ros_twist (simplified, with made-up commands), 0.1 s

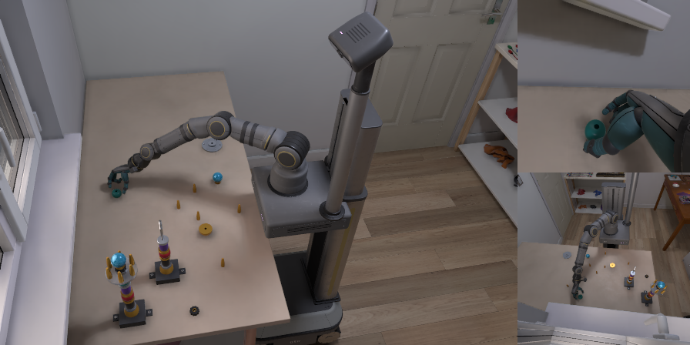R 687 -193 39, 30 40 -87, 80 -60 -1, 36, tips 12 6 104, 12 73 105, 5 37 62. Base. Camera 467 1190 1453, -17 -69 -70, -98 19 5

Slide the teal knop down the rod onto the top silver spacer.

twist: {linear: {x: 0.000, y: 0.000, z: -0.016}, angular: {x: 0.00, y: 0.00, z: 0.00}}
gripper: {position: 0.028}
thumb: {thumb_x: 0.000, thumb_y: 0.020, thumb_z: 0.000}
index: {index_x: 0.000, index_y: -0.020, index_z: 0.000}
middle: {middle_x: 0.000, middle_y: 0.000, middle_z: 0.000}
cmd_vel: {linear: {x: 0.000, y: 0.000}, angular: {z: 0.00}}
